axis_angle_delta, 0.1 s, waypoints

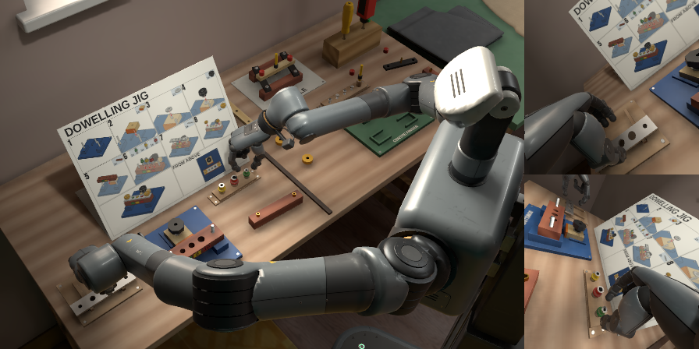R 559 -124 57, 0 0 -100, 88 47 0, 13, tips 17 26 124, 25 67 125, 6 44 75, -13 40 66. L 677 322 62, 0 0 -100, -92 40 0, 47, tips 17 -15 124, 26 -78 125, 6 -78 125, -13 -40 66. Base. Camera 55 770 1226, 29 -58 -76, -89 -46 1

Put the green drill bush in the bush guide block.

right position: 0.0 0.1 -1.2; rotation: -0.10 0.92 0.38 0.2; gripper: 0.9; thumb: 0.0 0.2 0.0; index: 0.0 -0.2 0.0; middle: 0.0 -0.1 -0.1; ring: 0.0 0.0 0.0
left position: 0.0 0.0 0.0; thumb: 0.0 0.0 0.0; index: 0.0 0.0 0.0; middle: 0.0 -0.1 0.0; ring: 0.0 0.0 0.0
base: 0.0 0.0 0.0
